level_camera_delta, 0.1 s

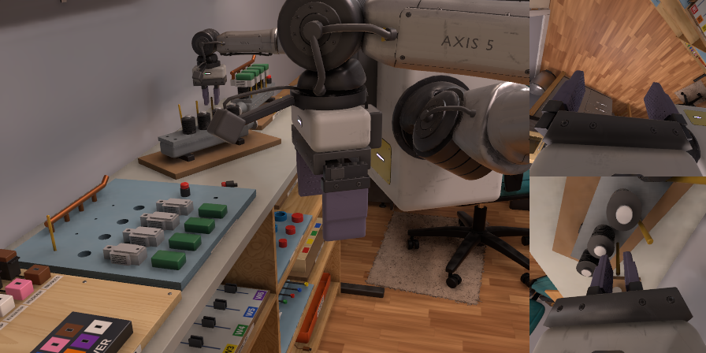R -183 420 1707, 0 100 0, -100 0 6, 20. L 52 237 518, 0 100 0, -16 0 99, 94. Base. Camera 1476, -2 37 93, 100 5 0

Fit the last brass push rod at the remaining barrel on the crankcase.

R500499500 B500500500
